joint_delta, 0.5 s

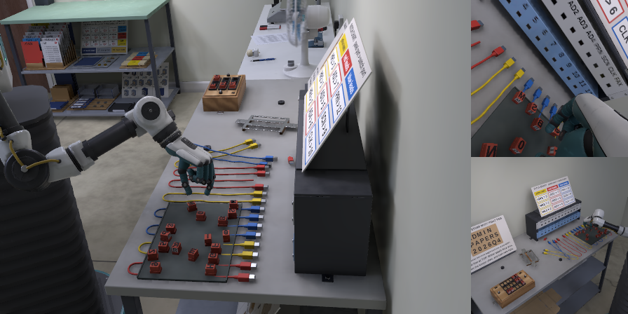R joints 9 35 101 5 -83 28, 451 -493 934, -12 -21 -97, 87 -50 0, 17, tips 15 24 125, 16 69 126, 7 44 74, -10 40 66, -22 39 59. Torso joints 403. Base. Camera 198 -1474 1570, 30 82 -48, 92 -37 -7

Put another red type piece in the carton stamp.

R443546483592603597501t500500500i500500500m500500500r500500500l500500500 B500500500
